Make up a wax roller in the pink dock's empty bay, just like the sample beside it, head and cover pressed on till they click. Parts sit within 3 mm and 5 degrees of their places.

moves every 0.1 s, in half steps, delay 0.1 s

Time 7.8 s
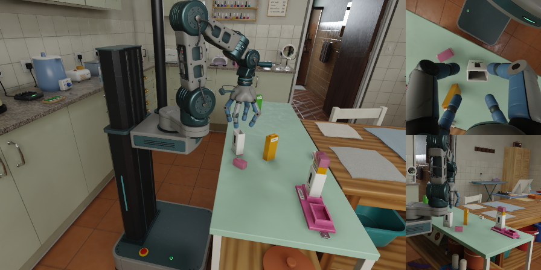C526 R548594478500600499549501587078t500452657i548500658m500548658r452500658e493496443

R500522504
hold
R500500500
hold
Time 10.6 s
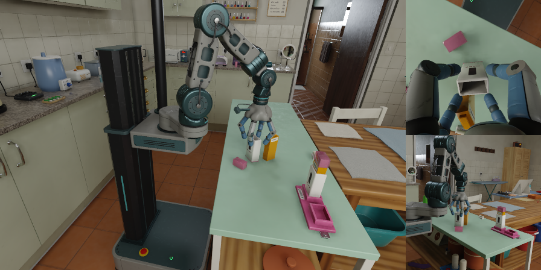C526 R563609466500600500552500585073t500454657i546500657m500546657r454500657e510497450

Rt500504499i492500498m500492498r508500498
Rt500513495i478500492m500479492r521500492
Rt500521491i467500485m500468485r533500485
Rt500522491i466500484m500467484r533500484
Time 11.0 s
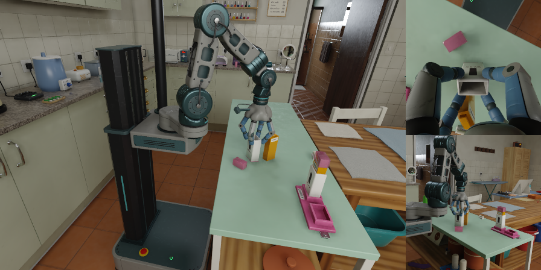C526 R563609466500600500552500585052t500464656i535500656m500535656r465500656e510497450

Rt500521491i467500484m500467484r532500484
Rr532500484
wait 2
R500482496
R501464488500502500500
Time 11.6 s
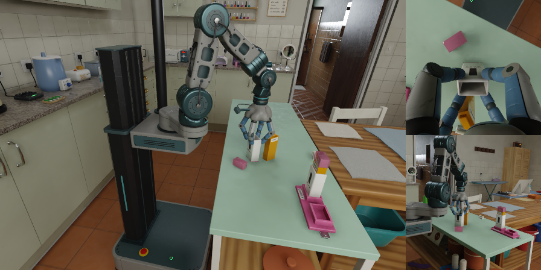C526 R563609466500600500552500585050t500466655i535500656m500534656r466500656e510497450

R501452460500506498500
R503450428500510500500
R504454406500512500500
R507460396500512500500e476502470
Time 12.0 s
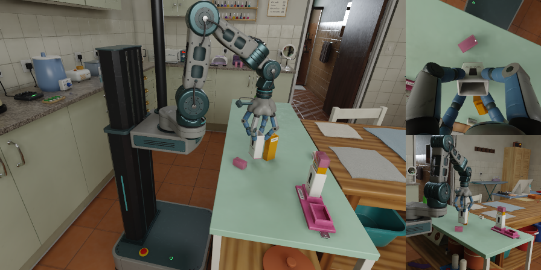C526 R564600457500600500556500583050t500466655i534500656m500534656r466500656e503496446

R509464392500512500500
R509466392500512500500
R515468395498512500500
R519470393498512500500
